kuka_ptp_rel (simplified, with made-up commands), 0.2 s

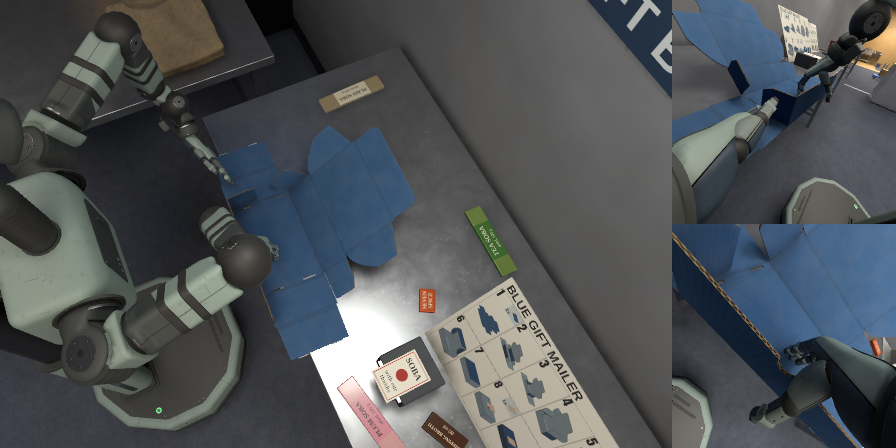R joints 112 0 49 118 52 16 24, 381 -34 829, -29 1 -96, 96 -4 -29, 81, tips 13 -6 103, 18 89 104, 4 89 105, -10 91 102. L joints 111 36 -17 105 -58 -31 -33, 329 209 858, -56 -64 -53, -81 57 16, 24, tips 47 -87 62, 23 -120 81, 4 -128 88, -14 -119 86. Torso joints 731. Base. Camera 338 -502 2097, 20 33 -92, 90 -43 4

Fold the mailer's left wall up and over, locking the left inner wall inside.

R: PTP_REL {A1 -0.08, A2 0.12, A3 -0.09, A4 -0.18, A5 -0.14, A6 -0.05, A7 -0.29}
L: PTP_REL {A1 -3.25, A2 8.25, A3 -6.01, A4 5.60, A5 -6.60, A6 7.02, A7 -23.83}
